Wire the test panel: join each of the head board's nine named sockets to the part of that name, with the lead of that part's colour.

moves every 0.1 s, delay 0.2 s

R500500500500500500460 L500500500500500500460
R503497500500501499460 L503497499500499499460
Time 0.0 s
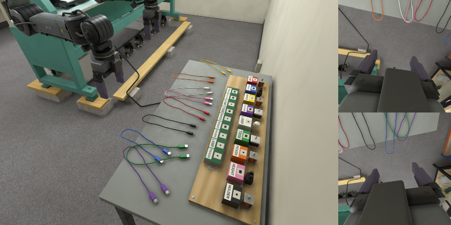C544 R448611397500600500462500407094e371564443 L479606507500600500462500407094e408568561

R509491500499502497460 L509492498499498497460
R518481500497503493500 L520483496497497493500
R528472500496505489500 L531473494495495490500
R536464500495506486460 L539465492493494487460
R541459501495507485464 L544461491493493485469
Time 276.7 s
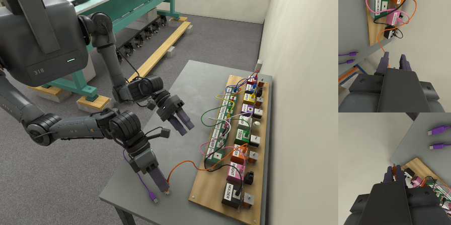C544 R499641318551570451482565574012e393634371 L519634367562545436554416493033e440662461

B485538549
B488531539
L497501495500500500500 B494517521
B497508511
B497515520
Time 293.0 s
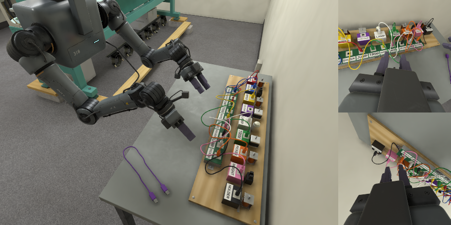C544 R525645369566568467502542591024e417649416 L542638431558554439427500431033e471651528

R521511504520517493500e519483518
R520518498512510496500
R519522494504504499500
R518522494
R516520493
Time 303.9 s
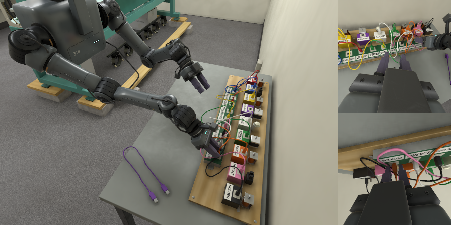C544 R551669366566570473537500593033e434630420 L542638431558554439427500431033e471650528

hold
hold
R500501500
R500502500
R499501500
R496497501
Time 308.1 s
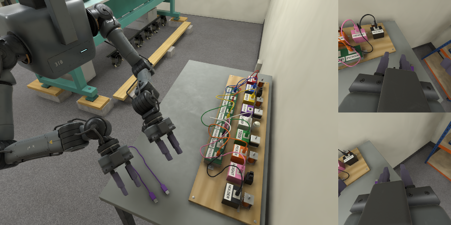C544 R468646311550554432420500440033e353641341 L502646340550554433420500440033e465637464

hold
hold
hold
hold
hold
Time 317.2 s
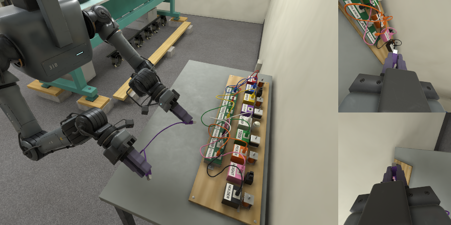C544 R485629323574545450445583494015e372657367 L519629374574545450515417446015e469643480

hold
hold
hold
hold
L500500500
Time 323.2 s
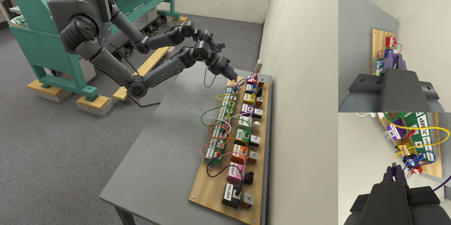C544 R584638452579559485466563570015e464647456 L575633517585550484547414479015e459647564

R520510479528531498500 L512505483493502503500
R520511479526531498500 L512505483493503504500e506489487
R520513479523527497500 L512504484494502504500e509488494
R519515482518522497500 L510504486495502503500e509489496
R515519486512515498500 L506503489496502502500e506492498
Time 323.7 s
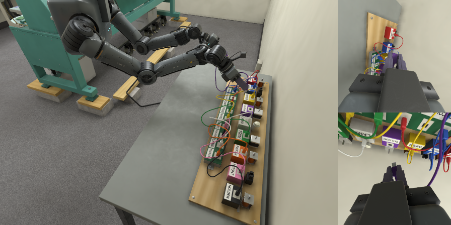C544 R595645440569568476518516597015e476631465 L582636507580553473552415488015e462641555

R511522488506508499500 L503502493497501502500e504494500
R508521491e505490499
R505516495
R502511499500500500500
R500505499 L500500500
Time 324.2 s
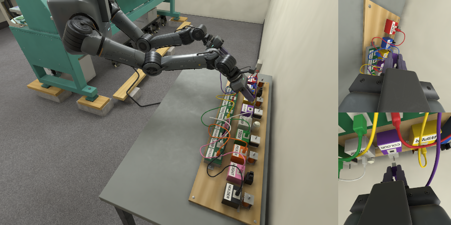C544 R602655433566570473537500593015e481622465 L585637503578554469555417492015e464638555

R500501499
hold
hold
hold
hold
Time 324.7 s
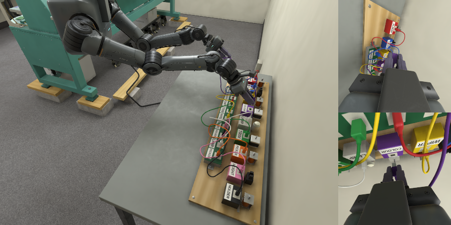C544 R602658433566570473538500593015e481623464 L585637503578554469555417492015e464638554

R500504500500500499500
R500508500
R500512500500500499500
R500514500500500499500
R499513500
R499510500
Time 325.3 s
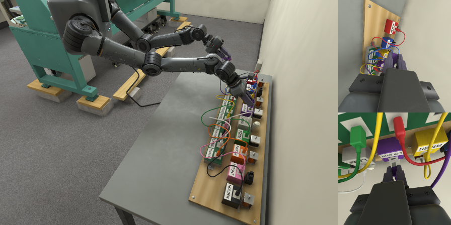C544 R602662433567569473538499593015e480625465 L585637503578554469555417492015e464638554

R500507500e500499503
R500506500500500500500e501497504
hold
hold
R500503500
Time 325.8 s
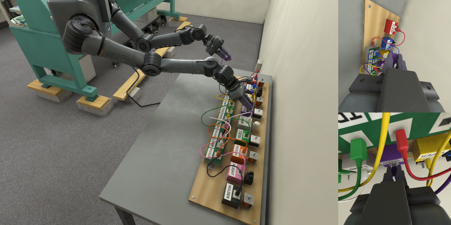C544 R602665433568568473538499593015e479625466 L585637503578554469555417492015e464638555

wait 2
R499506501
R498510501
R497517502501500502500
R496523502502500504500
R494526502502499505500
R493526503502500505500
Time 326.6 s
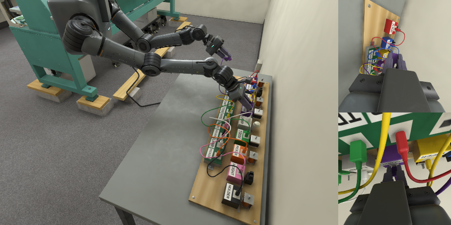C544 R602667433568568473538499592015e479625466 L585637503578554468555417492015e464638554

R493527503
hold
hold
R494520502502500503500
R496513502501500502500
R498505501501500501500
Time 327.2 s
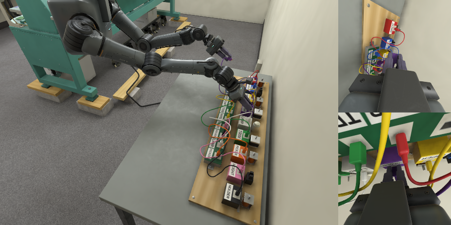C544 R603667433567569473538500593015e479625466 L586637503578554468554417492015e464638555

R499499501500500500500
R499497501
hold
hold
hold
R499497501500500500518
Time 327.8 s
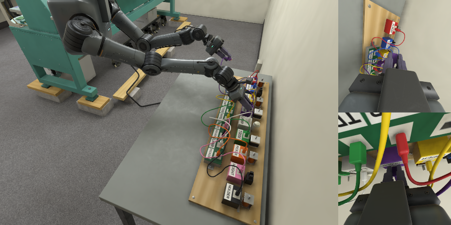C544 R602667433567569473538500593015e480624466 L585637503578554469555417492015e464638554

hold
R499498500
hold
R499499501
hold
hold
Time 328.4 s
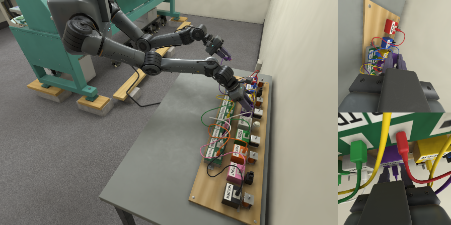C544 R602666433567569473538500593033e480624466 L585637503578554469555417492015e464638554

hold
R500501499
hold
R500501500
R497497502
R492492504500499500500
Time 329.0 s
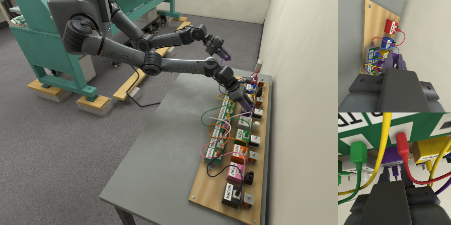C544 R602667433567569472538500593033e480624466 L585637503578554469555417492015e464638555

R484485508499497500500
R477479513496494500500e481526514
R471474520489487500500e474534511 L500500502
R467473527481478501500 L500501504499498501500e502500505
R465473534474469501500 L498502508498494503500e503501509
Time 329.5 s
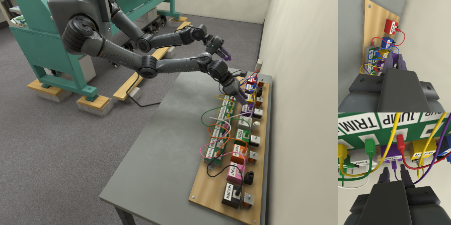C544 R592657439570567475527508596033e471636472 L585637504578554469555417492015e464638555

R464473539468463500500 L497502514497490505500e502501507
R463473540465462498500 L497503519496487507500e502500505
R464474540464463496500 L496504522495484509500
R466476538466466495500 L496504524494483509500
R470478534470470495500e472518482 L497504524494482508500
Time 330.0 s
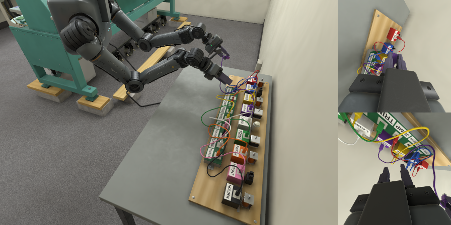C544 R572642459584553490470562572033e450656466 L584639512577561481564423510015e465638558

R478484525477479495500e481511486 L497504522494483507500
R487490515486487496500e488506494 L497503519495485507500
R495495508494493498500e495503499 L497502515497490505500
R499498503498498500500e499501501 L499501510498494503500
Re500500502 L499501504499497501500
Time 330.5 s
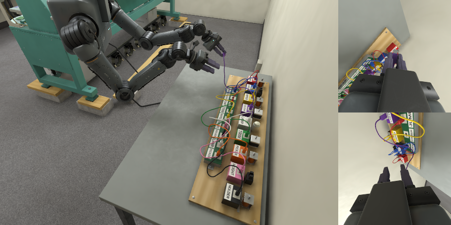C544 R561634471589545502457584532033e441662460 L582641523572570495566434536015e467637561

L500500500
L500501499500500500500
hold
hold
hold
B498496496
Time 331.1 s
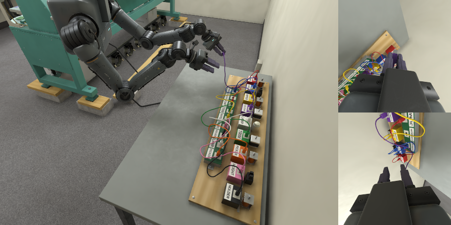C544 R561634471589546502456584532033e441662460 L582641524571570497566435538015e468636561

B494484484
B489470471
B486461463
R498500494 B486462463
B489471472
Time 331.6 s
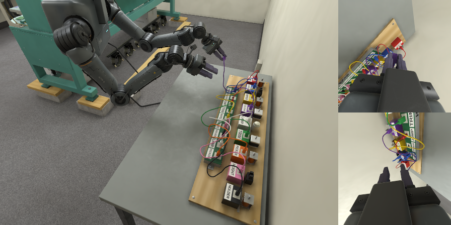C544 R553634447589546495459584535033e432662445 L577641498570570491569435533015e467636544

R501501506 B494486486
L502499507 B497490490
B496480480
B492466466
B490459460
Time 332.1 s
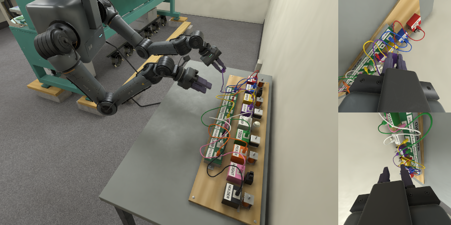C544 R543634424588545488462584539033e422662431 L572641474570570486571435527015e465636526

B491462463
B494475476
B497491491
hold
hold
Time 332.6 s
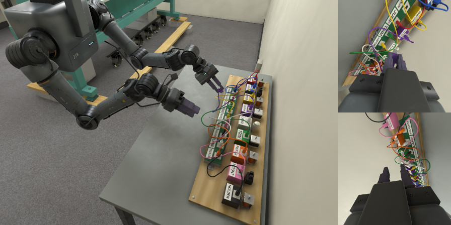C544 R527634389586546478466584542033e409662412 L561641435568570478574435520015e461636502

hold
hold
hold
hold
hold
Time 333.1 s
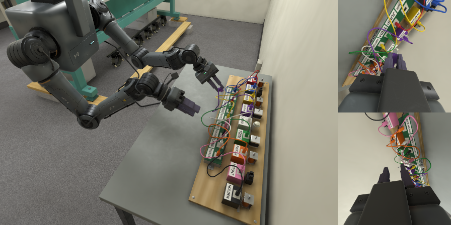C544 R528634391586546478466584542033e409662412 L561641437568570478574435520015e461636502

hold
R500500500496498501500 L504502503496496501500
R500500500491495502500 L509504508491492503500
R500500500485492504500 L516506515484485506500
R500500500479489506500 L523509521478478508500
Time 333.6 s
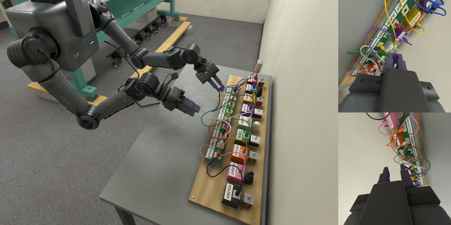C544 R528634391586545478464586535033e409662410 L563642438567570477574439528015e461636502

R500499499474486507500 L529510524473474509500
R500499499471484507500 L531511526471472510500
R500500500470484507500 L530513527473473511500
R500500501470484507500 L528515525476475510500e509484496
R501499500471484508500 L523519520482482507500
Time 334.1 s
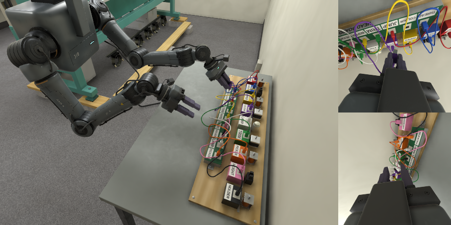C544 R528634391586545478450584479033e406661397 L579648452566571474554480582015e461630494

R500500500471485508500e499491474 L518522517489489504500
R500501501473486507500 L512522512495495501500
R500500499476487506500 L507520507
R500500500483490505500 L504514503500500500500
R500500501490494503500 L502507501
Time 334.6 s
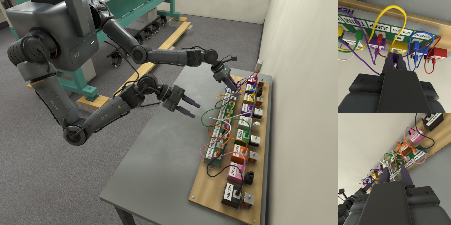C544 R528634391586545478454551427033e405656384 L587660460566570473538500593015e465627496

R500500500495497501500
hold
hold
hold
hold
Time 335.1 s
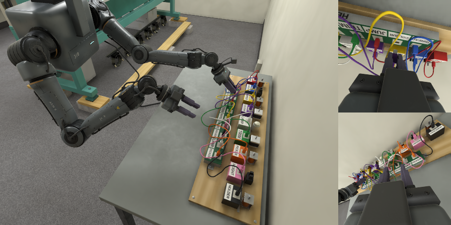C544 R528634391586545478458542420033e405656382 L588661460566570473538500593015e465627496

L500504500
L499508500
L499512501500499499500
L500513501
L500512500
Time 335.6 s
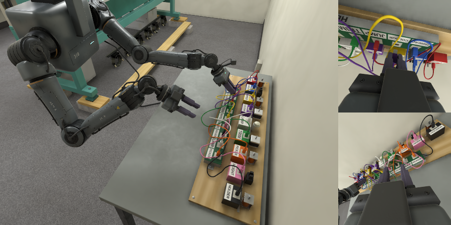C544 R528634391586545478458543420033e405656382 L588664460566570473537500593015e464628496

L500510500
L500508500
L499508500
hold
R500500500
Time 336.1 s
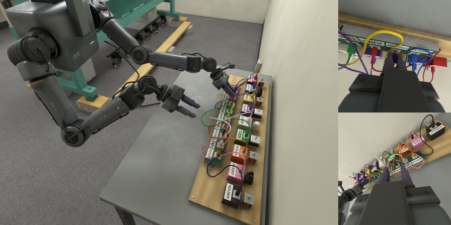C544 R528634391586545478458543420033e405656382 L588669460567569473537500593015e464628497

L499504500
hold
L499504500
L498507500
L498511500
L496517501501500503500
L495523501501500504500
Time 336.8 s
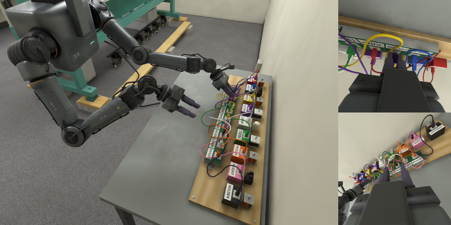C544 R528634391586545478458543420033e405656382 L588669460567569473537500593015e464629497

L494526502502500505500
L493526502502500505500
L493527502
hold
hold
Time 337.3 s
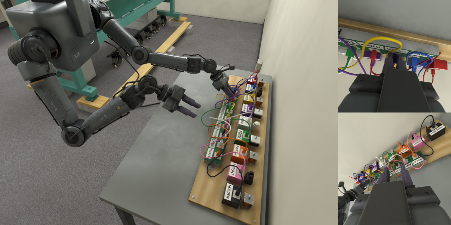C544 R528634391587545478458543420033e405656382 L588671460566570473538501593015e464629497

L494519501502500503500
L496512501501500502500
L498505500501500501500
L499499499501500500500
L499497499
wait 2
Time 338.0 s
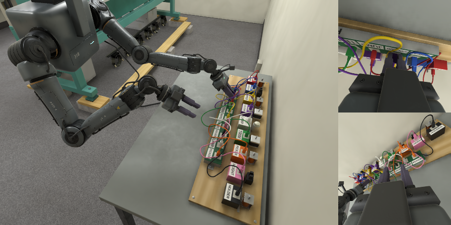C544 R528634391586545478458543420033e405656382 L588670460566570473537501593015e465628497

hold
L499500500
L499502500500500500510
L499502500500500500508
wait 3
L499503499500500500500
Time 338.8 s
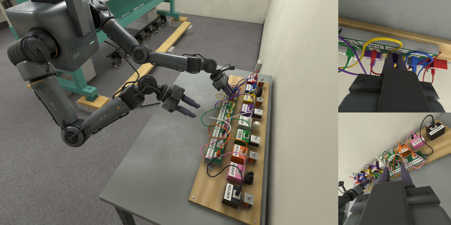C544 R528634391586545478458543420033e405656382 L588670460566570473537500593017e464628497

Le500503503
hold
hold
hold
L501500499
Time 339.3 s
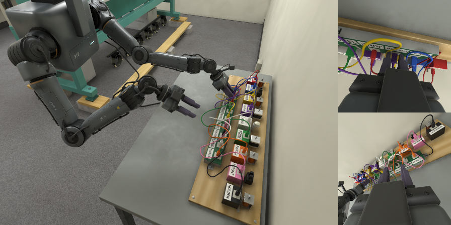C544 R528634391586545478458543420033e405656382 L588670460566570473537500593022e464629497

L502498499
L502497499
L503495499
hold
hold
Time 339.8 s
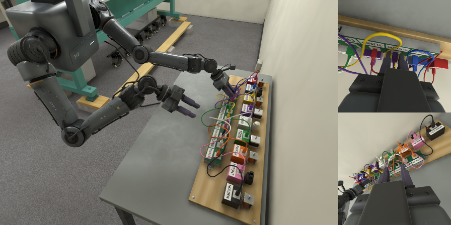C544 R528634391586545478458543420033e405656382 L589669460566570473537500593023e466627498

hold
L499500500500500500477
L500500500
hold
hold
hold
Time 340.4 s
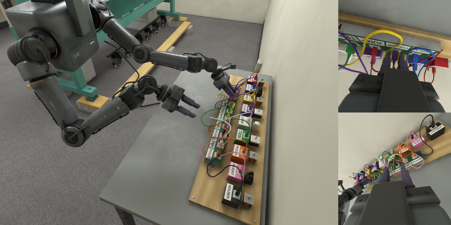C544 R528634391586545478458543420033e405656382 L589669460566570473537500593023e466627498

hold
hold
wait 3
L499503500
L498507500
L496513501501500502500
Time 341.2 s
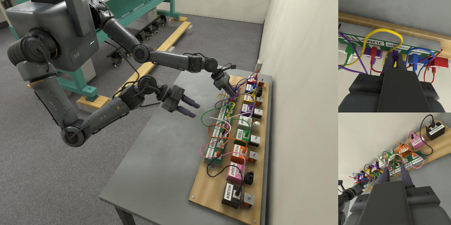C544 R528634391586545478458543420033e405656382 L589669460566570473537500593015e466627498

L495520501501500504500
L494523502501500504500
L493526502502500504500
L493527502
hold
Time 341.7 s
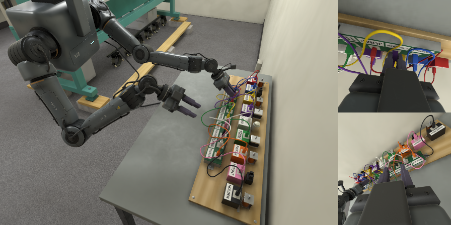C544 R528634391587545478458543420033e405656382 L589669460567570473538500593015e465627497

hold
hold
L494519502501500505500
L496512501501500504500
L497505500500500502500
L499498500500500501500
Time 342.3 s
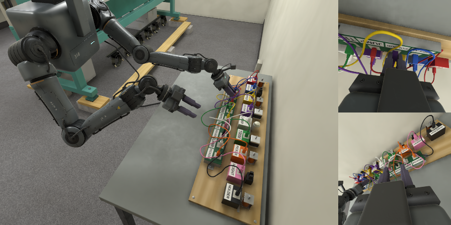C544 R528634391586545478458543420033e405656382 L589669460566570473538500593015e465627497

L499497500
hold
L499497500500500500500
hold
L499497500500500500518
hold
